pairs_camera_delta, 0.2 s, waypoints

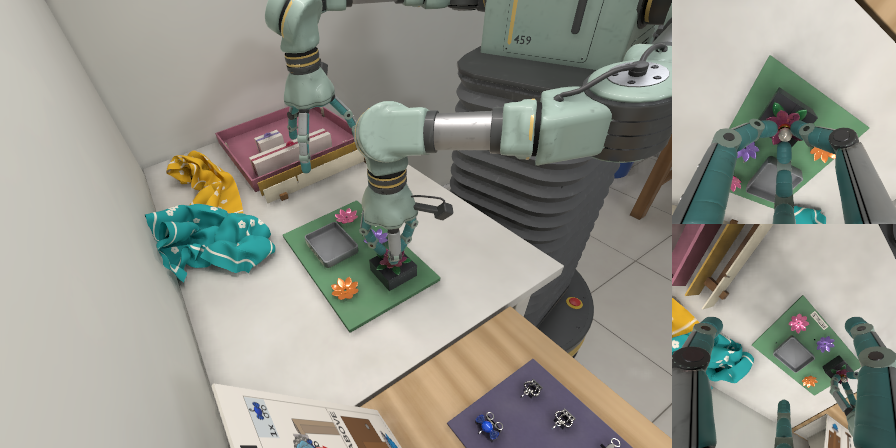R -35 -163 750, 14 74 65, 70 39 -60, 142, tips 0 -82 147, 71 41 147, -71 41 147. L 101 48 675, 14 74 65, 5 65 -75, 20, tips 0 17 146, 15 -9 146, -17 -9 147. Base. Camera 562, -14 -74 -65

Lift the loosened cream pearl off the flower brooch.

R: position x=+0 y=+0 z=+0 | L: position x=+0 y=+0 z=+0 rotation rx=+4.7 ry=+25.7 rz=+22.5 grip=+1 thumb thumb_x=+0 thumb_y=+1 thumb_z=+0 index index_x=+0 index_y=+0 index_z=+0 middle middle_x=+1 middle_y=+1 middle_z=+0 | base forward=+0 left=+0 turn_left=+0.0
